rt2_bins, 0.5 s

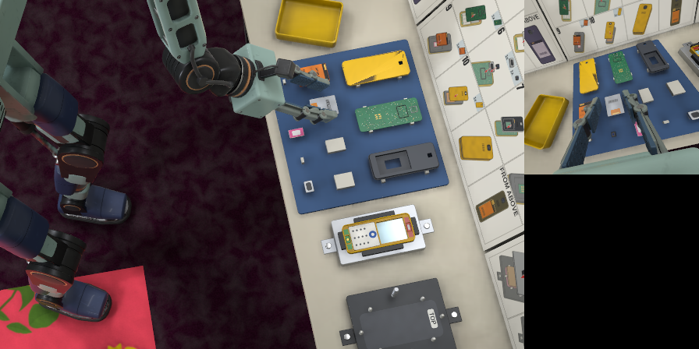R 585 122 866, 66 25 -71, 36 -93 0, 47. Camera 654 -508 2194, -10 34 -94, 98 18 -4

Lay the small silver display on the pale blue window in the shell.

0 130 127 120 129 126 128 168
